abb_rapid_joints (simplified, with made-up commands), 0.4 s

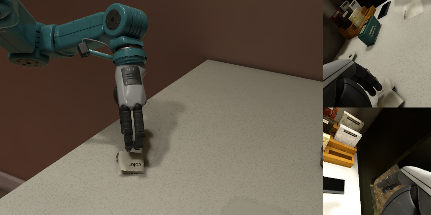R joints 113 5 -95 95 -110 86 -88, 483 52 213, 0 0 -100, 100 0 0, 96, tips 15 -12 123, 21 106 124, 4 106 125. L joints -49 13 77 136 84 -83 -36, 132 469 53, -3 0 -100, -99 13 3, 46, tips 15 -16 124, 21 -77 126, 4 -77 125. Torso joints 343. Camera 855 221 470, -83 36 -42, 39 92 3
T_ROB_R: MoveAbsJ [113.3,5.4,-94.8,95.5,-109.8,85.5,-88.3], v10, fine, tool0;
T_ROB_R: g_MoveTo 96.0;
T_ROB_R: Set_thumb [15.0,-12.0,123.1];
T_ROB_R: Set_index [21.2,105.6,124.3];
T_ROB_R: Set_middle [4.0,106.3,125.3];
T_ROB_L: MoveAbsJ [-48.9,13.3,76.8,136.2,84.1,-83.4,-36.3], v10, fine, tool0;
T_ROB_L: g_MoveTo 45.9;
T_ROB_L: Set_thumb [15.3,-16.5,124.5];
T_ROB_L: Set_index [20.8,-77.3,125.8];
T_ROB_L: Set_middle [4.0,-77.4,125.2];
Set_torso [343.2];

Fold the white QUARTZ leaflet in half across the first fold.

T_ROB_L: MoveAbsJ [-47.6,10.0,75.6,136.1,81.8,-84.7,-39.2], v50, fine, tool0;
T_ROB_L: g_MoveTo 46.3;
T_ROB_L: Set_thumb [15.5,-16.3,124.5];
T_ROB_L: Set_index [20.7,-77.5,125.9];
T_ROB_L: Set_middle [4.0,-77.2,125.7];
